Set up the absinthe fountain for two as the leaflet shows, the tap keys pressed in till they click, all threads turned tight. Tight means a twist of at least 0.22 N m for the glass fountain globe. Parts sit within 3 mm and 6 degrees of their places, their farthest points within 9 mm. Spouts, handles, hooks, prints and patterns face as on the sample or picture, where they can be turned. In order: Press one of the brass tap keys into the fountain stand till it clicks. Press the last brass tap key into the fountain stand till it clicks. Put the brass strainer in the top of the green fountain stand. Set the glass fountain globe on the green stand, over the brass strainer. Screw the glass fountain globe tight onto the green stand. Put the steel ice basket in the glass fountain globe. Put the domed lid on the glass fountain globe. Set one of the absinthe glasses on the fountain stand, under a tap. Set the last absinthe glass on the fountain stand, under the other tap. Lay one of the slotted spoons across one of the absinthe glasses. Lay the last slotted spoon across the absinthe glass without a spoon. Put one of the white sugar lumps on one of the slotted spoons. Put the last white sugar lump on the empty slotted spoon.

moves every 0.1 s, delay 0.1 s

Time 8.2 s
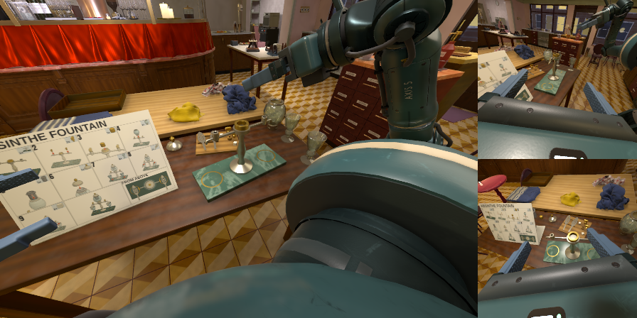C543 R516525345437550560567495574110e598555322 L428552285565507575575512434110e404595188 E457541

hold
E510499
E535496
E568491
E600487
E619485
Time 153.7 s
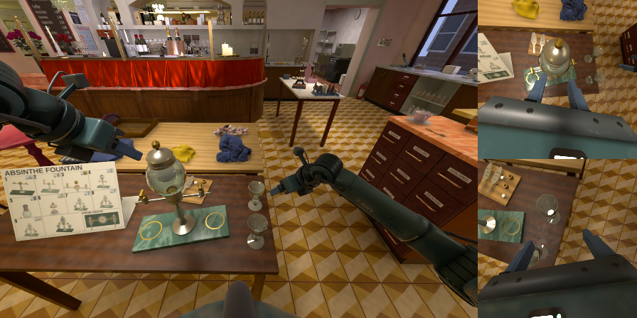C537 R542618360475584548589499547094e604586279 L438556328515581557596501474040e379557268 E500536

R481539520500498500500
R483536517500498500500
R486529515500498500500
R490520510
R494510506
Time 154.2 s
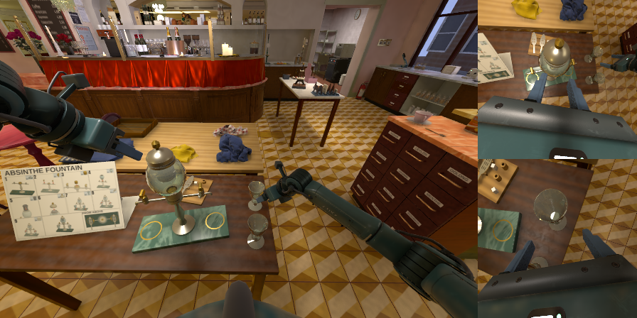C537 R533636368474585546587500550094e593591283 L438556328515581557596501474040e379557267 E500536

R497505503
hold
hold
hold
R498502503
R495505508
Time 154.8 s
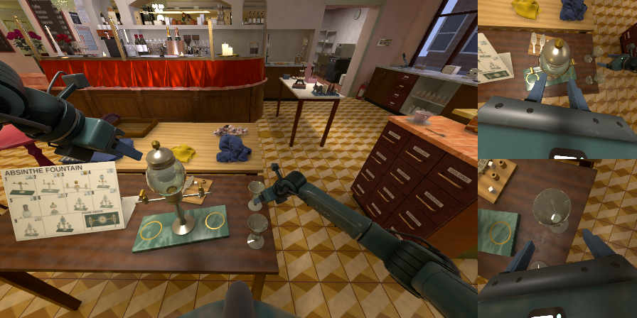C537 R533637369474585547587499550094e591592283 L438556328515581557596501474040e379557268 E500536

R492508514
R490511519
R489512520
R490511519
R492509514
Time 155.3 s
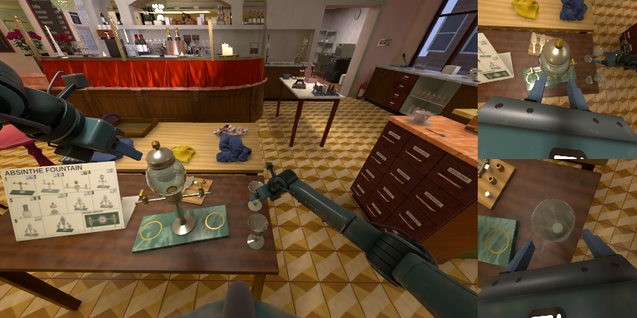C537 R527643378474585546587500550094e581591289 L438556328515581557596501474040e379557267 E500536

R493506511
R495505509
R496504507
R498503504
hold
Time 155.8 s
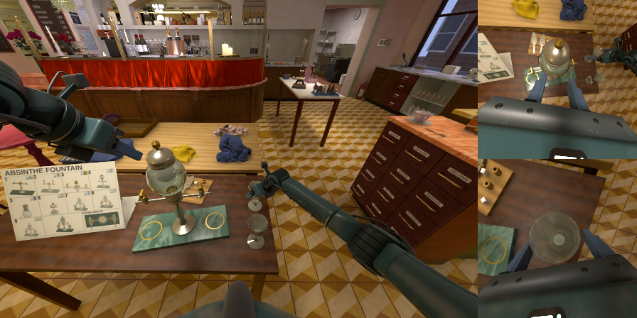C537 R525646383474585546587500550094e575590292 L438556328515581557596501474040e379557267 E500536

hold
R500500500500499500472
R500500500
R500500500500500500500
hold
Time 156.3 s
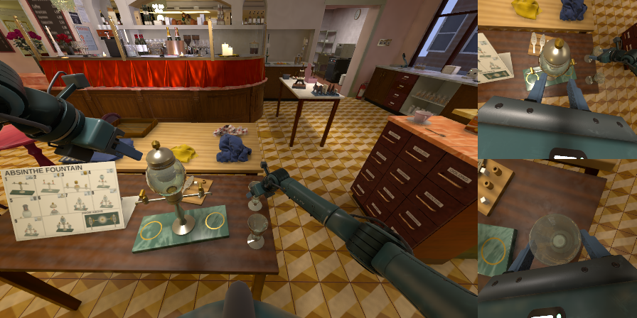C537 R525646383473585546586500550076e575590292 L438556328515581557596501474040e379557267 E500536

hold
hold
R500499500
R500494500
R500487499
R497477498500499501500
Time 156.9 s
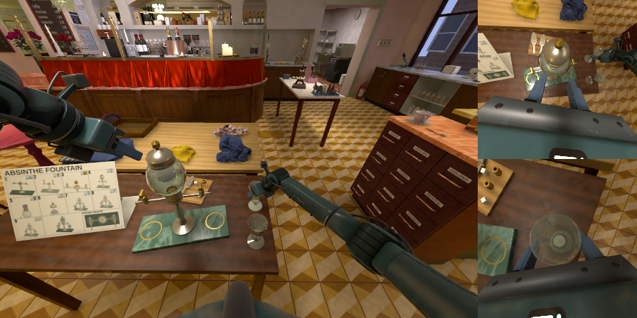C537 R524642382473585546587500550072e576589292 L438556328515581557596501474040e379557267 E500536

R494470493500497500500
R484471482501491500500
R473478470500486500500
R466489462500485500500
R463495459500485501500
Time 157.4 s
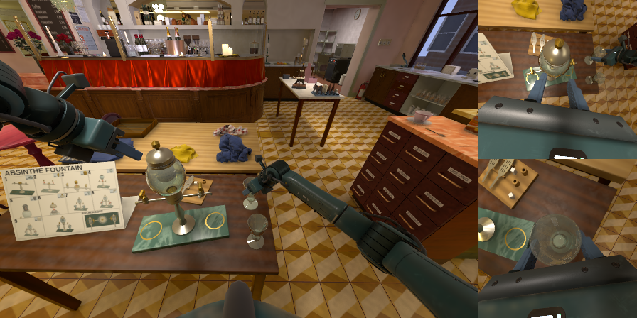C537 R514631371466585541576500564072e581589291 L438556328515581557596501474040e379557267 E500536

R462503458500486501500
R463507460500488500500
R467509464500490500500
R472509470500491500500
R480507479500494500500
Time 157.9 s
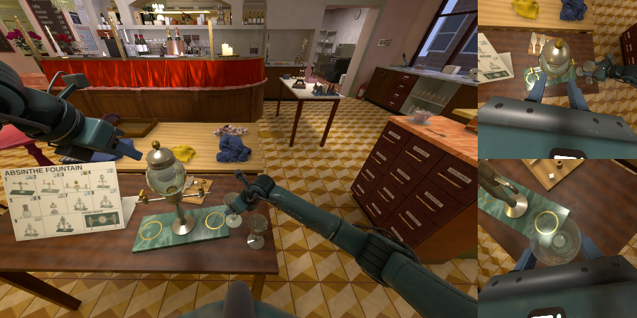C537 R496635351458585533561500579072e578594288 L438556328515581557596501474040e379557267 E500536

R488505487500496500500
R495502494
R498500498
hold
hold
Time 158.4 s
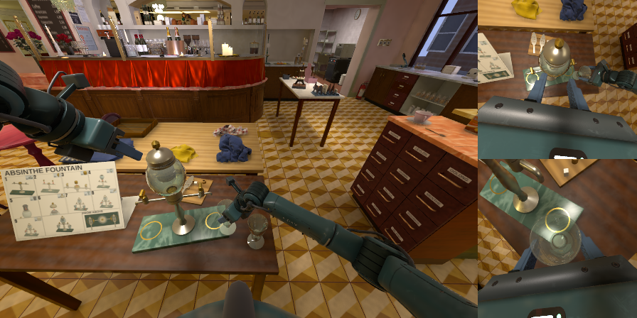C537 R492637347457585531558500581072e577595287 L438556328515581557596501474040e379557267 E500536

hold
hold
hold
R500500501
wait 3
R496500503
R491501506
